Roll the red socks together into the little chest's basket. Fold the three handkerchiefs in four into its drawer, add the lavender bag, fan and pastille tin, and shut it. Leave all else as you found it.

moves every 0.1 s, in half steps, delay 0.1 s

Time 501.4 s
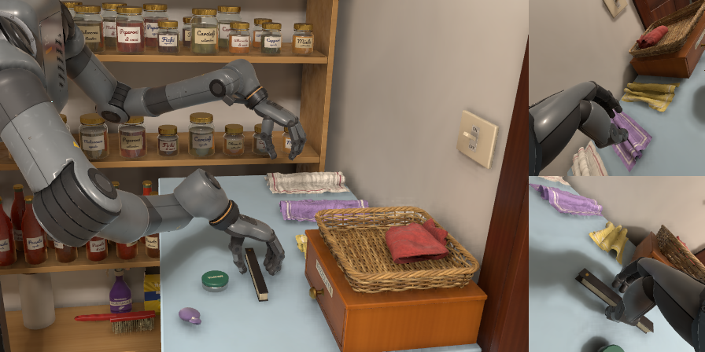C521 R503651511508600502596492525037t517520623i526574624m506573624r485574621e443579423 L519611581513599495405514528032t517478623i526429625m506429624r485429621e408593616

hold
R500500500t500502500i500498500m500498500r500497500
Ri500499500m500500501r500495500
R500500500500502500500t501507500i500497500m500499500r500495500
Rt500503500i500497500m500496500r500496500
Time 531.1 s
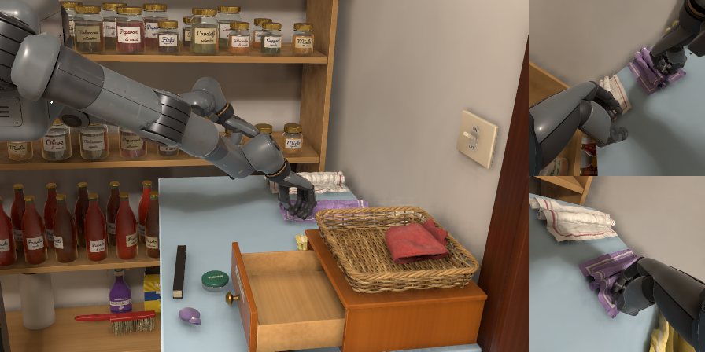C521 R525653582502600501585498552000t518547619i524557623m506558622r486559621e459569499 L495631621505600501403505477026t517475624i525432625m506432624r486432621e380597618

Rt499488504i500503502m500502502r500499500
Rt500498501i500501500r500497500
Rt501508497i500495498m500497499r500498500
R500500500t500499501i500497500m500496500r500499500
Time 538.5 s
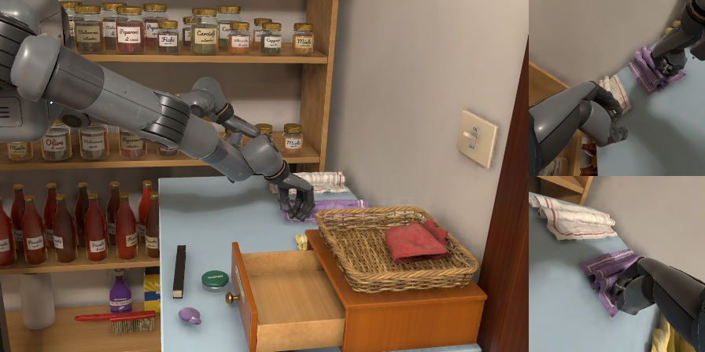C521 R525654582503600502585496552000t517546621i524555623m506556623r487554621e459570499 L495631621505600501403505477026t517475624i525432625m506432624r486432621e380598618

Rt503515493
Rm500497499
Rt500492503i500502501m500502502r500497500
Rt500495503i500499501m500499502r500495500
Rt500496503r500494500
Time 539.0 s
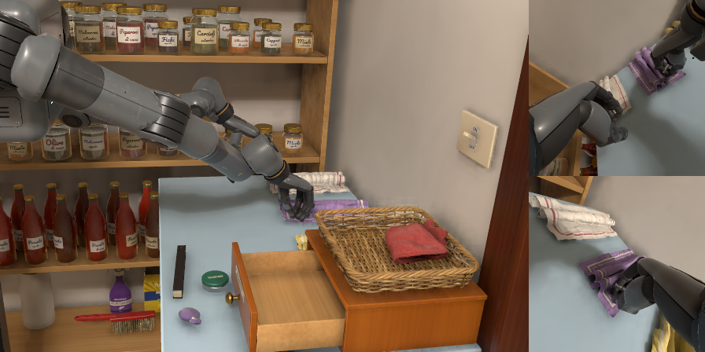C521 R525654582503600502585496552000t516545621i524556624m506556623r487553621e458570499 L495631621505600501403505477026t517475624i525432625m506432624r486432621e380598618

Ri500497501m500496501
Rt501501501i500495500m500495500
Rt501502501i499494500m500495500
Rt501503500i499493498m500494499
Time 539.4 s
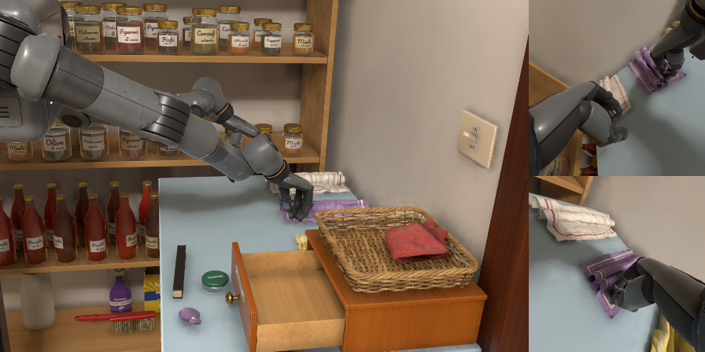C521 R525654582503600502585496552000t516543623i524554625m506553625r487548621e459570499 L495631621505600501403505477026t517475624i525432625m506432624r486432621e380597618

Rt501508497i499492497m500496498
Rt503519492i499486495m500493496
R497498497t504528487i499482493m500491495
R496490494
R495484491
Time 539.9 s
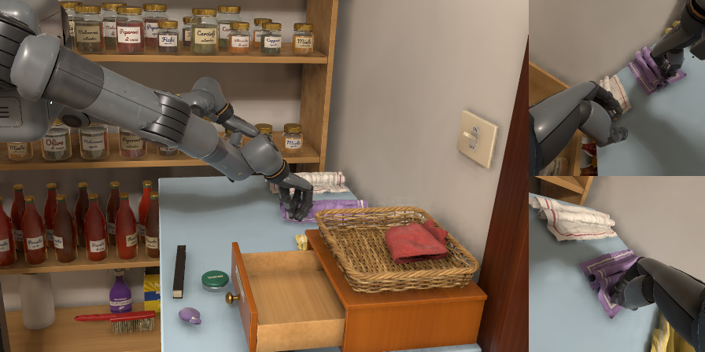C521 R525654582503600502585496552000t516545623i524552625m506550625r487547621e459569498 L495631621505600501403505477026t517475624i525432625m506432624r486432621e380598618

R493482490
R495482491
R496486494502500501500t502498501i500499500m500500499r500502500
Rt502497500i500500499r500504500
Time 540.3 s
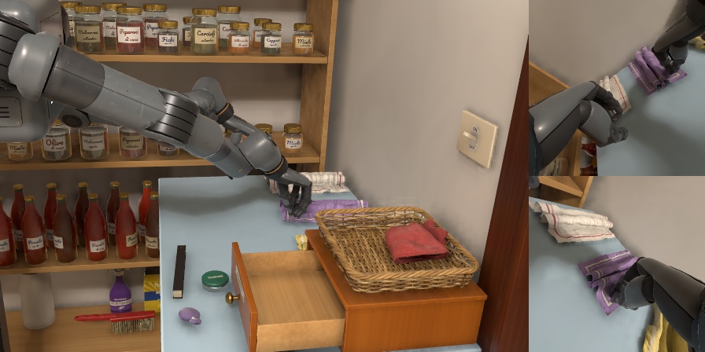C521 R524650580504600502585496552000t515545623i524551625m506551625r487547621e463567492 L495631621505600501403505477026t517475624i525432625m506432624r486432621e380598618

hold
R500500500
Rt501504499i500499499
Rt501505499
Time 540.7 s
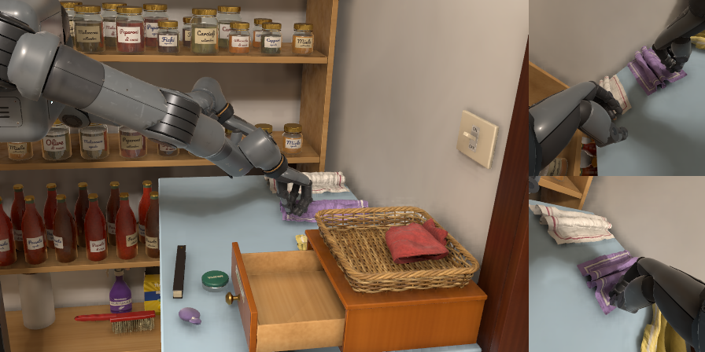C521 R524649580503600503585496552000t516540624i524549625m506551624r487551621e464567491 L495631621505600501403505477026t517475624i525432625m506432624r486432621e380598618

Rt501504499i500501500
Rt501503499i500502500
Rt501502499
hold
R500500500500502500500t501502499i500504500m500501500r500501500
R504500502500506500500t501498499i501507501m500504500r500504500
R506500505500508500500t501497500i500503499m500505501r500505500
R506500505500510500500t501490500i501511500m500510500r499507499
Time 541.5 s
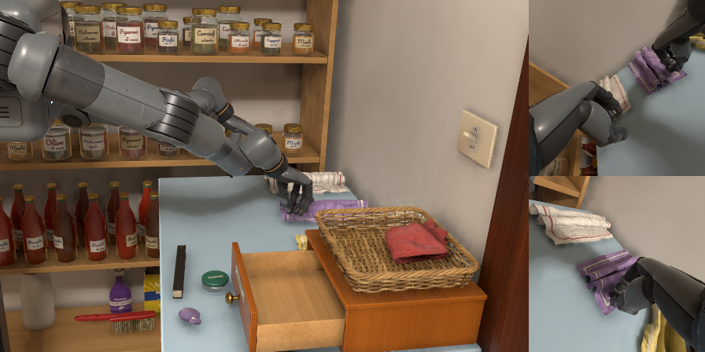C521 R525649580503600503587496549000t515539623i524551625m506553624r487553621e463567492 L495631621505600501403505477026t517475624i525432625m506432624r486432621e380598618

R506498505499512502500t501496500i501509500m500504500r500504500
R506500505499512502500t500493500i501512500m500507500r499508500
R509500504498510499500t500498500i500505500m500503500r500504500
R505500502498508499500t500493500i501507500m500508500r499508500
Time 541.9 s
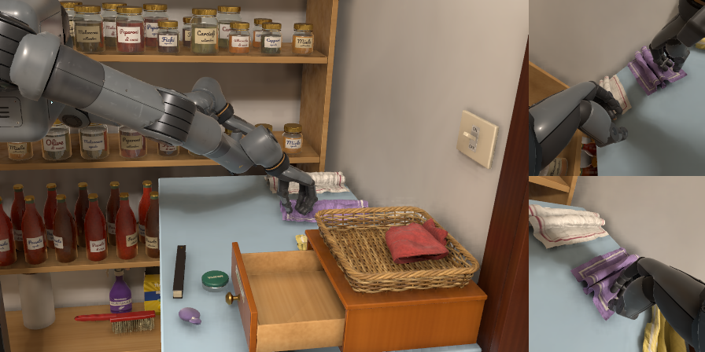C521 R526649581502600502591497542013t516532623i525562625m506561624r486561621e461568496 L495631621505600501403505477026t517475624i525432625m506432624r486432621e380597618

R504500502t501489500i501510500m500512500r499510500
R502504501t501488500i501511500m500512500r499510500
R500508500r499508500e499496508
R500510500t500496500e499494508
